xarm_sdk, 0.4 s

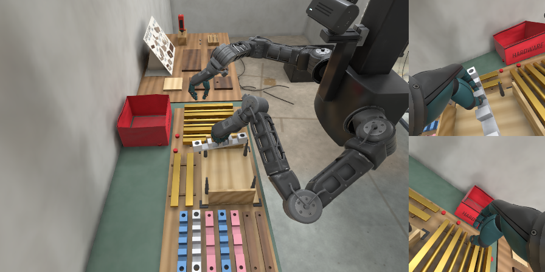R 600 -156 1019, 1 0 -100, 100 0 1, 22, tips 15 28 124, 21 65 125, 4 65 126, -12 66 122. L 522 89 979, 3 -17 -99, -98 -19 0, 3, tips 15 -35 124, 16 -61 125, 7 -45 63, -11 -43 56. Base. Camera 596 787 1698, -1 -71 -70, -100 3 -1
right.set_servo_cartesian([600.4, -156.2, 1018.7, 179.5, -0.3, 90.2])
right.set_gripper_position(192)
right.move_thumb(15.1, 28.4, 124.4)
right.move_index(20.9, 65.0, 125.2)
right.move_middle(4.1, 65.2, 125.6)
right.move_ring(-12.4, 65.8, 121.7)
left.set_servo_cartesian([521.9, 89.1, 979.3, -179.8, -9.8, -79.3])
left.set_gripper_position(25)
left.move_thumb(15.3, -35.2, 123.7)
left.move_index(16.1, -61.1, 125.1)
left.move_middle(6.6, -44.9, 62.7)
left.move_ring(-10.7, -42.7, 55.9)
base.move(0.0, 0.0, 0.0)

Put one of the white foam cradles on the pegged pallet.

right.set_servo_cartesian([600.4, -156.3, 1018.8, 179.5, -0.3, 90.2])
right.set_gripper_position(190)
right.move_thumb(14.8, 28.3, 125.0)
right.move_index(20.9, 65.2, 125.2)
right.move_middle(4.1, 64.8, 125.3)
right.move_ring(-12.4, 65.8, 121.8)
left.set_servo_cartesian([489.4, 27.6, 960.8, -180.1, -10.1, -89.7])
left.set_gripper_position(3)
left.move_thumb(16.3, -44.7, 120.6)
left.move_index(17.5, -51.0, 122.0)
left.move_middle(6.6, -45.0, 62.6)
left.move_ring(-10.7, -42.8, 55.8)
base.move(-0.1, 0.0, 0.0)
